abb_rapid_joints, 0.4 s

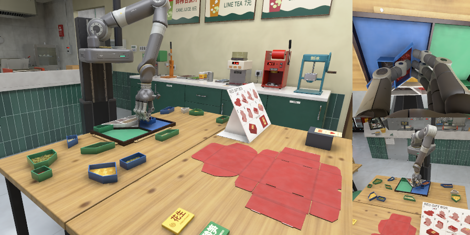R joints -57 61 -21 134 122 22 -18, 327 158 69, 2 -5 -100, 34 -94 6, 0, tips 0 -11 175, 30 10 178, 0 10 178, -30 9 178. Torso joints 977. Base. Camera 1491 -422 448, -79 55 -28, 56 83 2
MoveAbsJ [-57.0,61.0,-20.8,133.6,121.6,22.1,-18.2], vmax, fine, tool0;
g_MoveTo 0.0;
Set_thumb [0.0,-11.2,175.3];
Set_index [30.3,10.0,177.7];
Set_middle [0.0,9.7,177.5];
Set_ring [-30.3,9.2,177.8];
Set_torso [976.9];
Set_base [0.0,0.0,0.0];

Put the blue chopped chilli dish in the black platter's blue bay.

MoveAbsJ [-58.7,64.2,-21.3,132.7,123.6,24.6,-19.5], vmax, fine, tool0;
Set_thumb [0.0,4.4,167.5];
Set_index [30.3,1.7,174.4];
Set_middle [0.0,2.6,174.3];
Set_ring [-30.3,-0.3,173.9];
Set_base [-0.2,0.0,0.0];
